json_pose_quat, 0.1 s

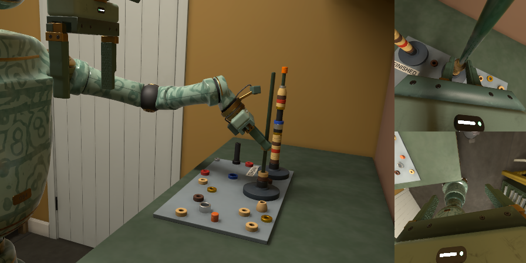R 461 -192 360, 0 0 -100, 0 -100 0, 110. L 690 345 164, 73 12 -68, 17 -99 0, 26. Base. Camera 764 -660 428, -26 94 -24, 96 28 6
{"right": {"position": [0.461, -0.192, 0.360], "rotation": [0.000, -1.000, 0.000, 0.000], "gripper": 0.110}, "left": {"position": [0.690, 0.345, 0.164], "rotation": [0.033, -0.912, -0.077, -0.401], "gripper": 0.026}, "base": [0.000, 0.000, 0.000]}

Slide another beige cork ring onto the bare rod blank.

{"right": {"position": [0.462, -0.192, 0.360]}, "left": {"position": [0.691, 0.345, 0.111], "rotation": [0.033, -0.913, -0.077, -0.399], "gripper": 0.016}}
